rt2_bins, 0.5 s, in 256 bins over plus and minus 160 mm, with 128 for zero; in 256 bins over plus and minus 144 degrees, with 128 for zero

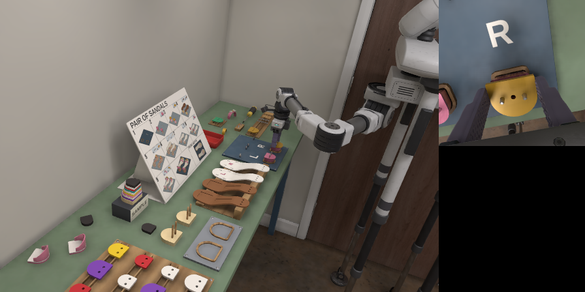R 609 43 49, 0 0 -100, -1 -100 0, 54. Base. Camera 373 1486 761, 29 -83 -47, -92 -38 11

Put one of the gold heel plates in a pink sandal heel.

0 128 128 124 128 128 128 138 128 128 128
